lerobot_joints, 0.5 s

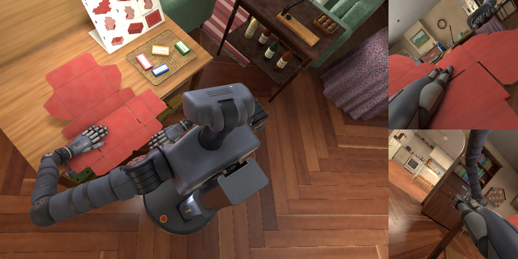R joints -1 35 -49 117 88 -44 -75, 223 43 740, -7 59 -81, -10 80 59, 29, tips 56 104 74, 26 143 96, 4 154 102, -17 145 98, -40 121 88. L joints 30 73 -70 82 159 -56 -121, 397 334 724, 10 -43 -90, -21 87 -45, 30, tips 55 -104 74, 26 -144 95, 4 -155 101, -18 -146 96, -40 -123 85. Torso joints 644. Base. Camera -81 271 1917, 24 -32 -91, -52 -84 16
{"right_j1.pos": -1.4, "right_j2.pos": 34.6, "right_j3.pos": -49.3, "right_j4.pos": 116.6, "right_j5.pos": 88.0, "right_j6.pos": -44.4, "right_j7.pos": -74.8, "right_grip.pos": 30, "right_thumb_x.pos": 55.7, "right_thumb_y.pos": 104.1, "right_thumb_z.pos": 74.1, "right_index_x.pos": 26.3, "right_index_y.pos": 143.1, "right_index_z.pos": 96.3, "right_middle_x.pos": 4.3, "right_middle_y.pos": 153.6, "right_middle_z.pos": 101.6, "right_ring_x.pos": -17.2, "right_ring_y.pos": 144.9, "right_ring_z.pos": 97.6, "right_little_x.pos": -39.7, "right_little_y.pos": 120.5, "right_little_z.pos": 88.3, "left_j1.pos": 30.2, "left_j2.pos": 73.2, "left_j3.pos": -69.7, "left_j4.pos": 82.0, "left_j5.pos": 159.3, "left_j6.pos": -56.2, "left_j7.pos": -120.7, "left_grip.pos": 32, "left_thumb_x.pos": 55.3, "left_thumb_y.pos": -104.1, "left_thumb_z.pos": 74.1, "left_index_x.pos": 26.4, "left_index_y.pos": -144.2, "left_index_z.pos": 95.4, "left_middle_x.pos": 3.9, "left_middle_y.pos": -154.6, "left_middle_z.pos": 100.6, "left_ring_x.pos": -17.9, "left_ring_y.pos": -145.7, "left_ring_z.pos": 96.1, "left_little_x.pos": -40.1, "left_little_y.pos": -123.1, "left_little_z.pos": 84.9, "t1.pos": 644.3, "forward.pos": 0.0, "left.pos": 0.0, "turn_left.pos": 0.0}

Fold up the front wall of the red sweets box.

{"right_j1.pos": -5.8, "right_j2.pos": 22.2, "right_j3.pos": -52.0, "right_j4.pos": 103.4, "right_j5.pos": 81.4, "right_j6.pos": -32.7, "right_j7.pos": -79.4, "right_grip.pos": 31, "right_thumb_x.pos": 55.6, "right_thumb_y.pos": 104.3, "right_thumb_z.pos": 73.9, "right_index_x.pos": 26.6, "right_index_y.pos": 143.5, "right_index_z.pos": 96.8, "right_middle_x.pos": 4.3, "right_middle_y.pos": 153.6, "right_middle_z.pos": 101.6, "right_ring_x.pos": -17.2, "right_ring_y.pos": 144.8, "right_ring_z.pos": 97.7, "right_little_x.pos": -40.3, "right_little_y.pos": 122.9, "right_little_z.pos": 85.1, "left_j1.pos": 30.4, "left_j2.pos": 72.8, "left_j3.pos": -70.1, "left_j4.pos": 81.6, "left_j5.pos": 158.3, "left_j6.pos": -55.5, "left_j7.pos": -120.4, "left_grip.pos": 28, "left_thumb_x.pos": 54.6, "left_thumb_y.pos": -103.2, "left_thumb_z.pos": 75.9, "left_index_x.pos": 26.5, "left_index_y.pos": -141.2, "left_index_z.pos": 99.0, "left_middle_x.pos": 4.3, "left_middle_y.pos": -150.0, "left_middle_z.pos": 105.8, "left_ring_x.pos": -18.0, "left_ring_y.pos": -142.6, "left_ring_z.pos": 99.7, "left_little_x.pos": -39.9, "left_little_y.pos": -122.7, "left_little_z.pos": 85.4, "t1.pos": 643.9, "forward.pos": 0.0, "left.pos": 0.0, "turn_left.pos": 0.0}
